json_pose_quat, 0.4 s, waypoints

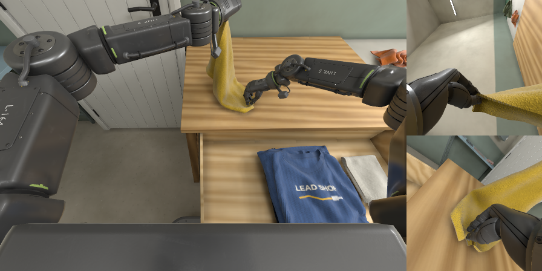R 595 -195 155, 1 2 -100, 37 93 2, 0, tips 12 31 106, 19 44 106, 3 43 106, -11 38 102, -23 40 92. L 708 -74 431, 90 0 -44, -25 82 -51, 0, tips 12 -33 105, 17 -43 106, 4 -41 106, -11 -38 102, -23 -40 92. Base. Head 0 57. Camera 124 -1 635, 54 0 -84, 0 -100 0
{"right": {"position": [0.595, -0.195, 0.155], "rotation": [0.003, 0.191, 0.982, 0.008], "gripper": 0.000, "thumb": [0.012, 0.031, 0.106], "index": [0.019, 0.044, 0.106], "middle": [0.003, 0.043, 0.106], "ring": [-0.011, 0.038, 0.102], "little": [-0.023, 0.040, 0.092]}, "left": {"position": [0.708, -0.074, 0.431], "rotation": [0.507, -0.252, 0.809, -0.159], "gripper": 0.000, "thumb": [0.012, -0.033, 0.105], "index": [0.017, -0.043, 0.106], "middle": [0.004, -0.041, 0.106], "ring": [-0.011, -0.038, 0.102], "little": [-0.023, -0.040, 0.092]}, "base": [0.000, 0.000, 0.000], "head": [0.000, 1.001]}

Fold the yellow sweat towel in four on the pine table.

{"right": {"position": [0.591, -0.197, 0.167], "rotation": [0.010, 0.195, 0.980, 0.037], "thumb": [0.014, 0.049, 0.100], "index": [0.017, 0.036, 0.103], "middle": [0.004, 0.037, 0.103]}, "left": {"thumb": [0.014, -0.048, 0.100], "index": [0.016, -0.033, 0.102], "middle": [0.004, -0.037, 0.103]}}
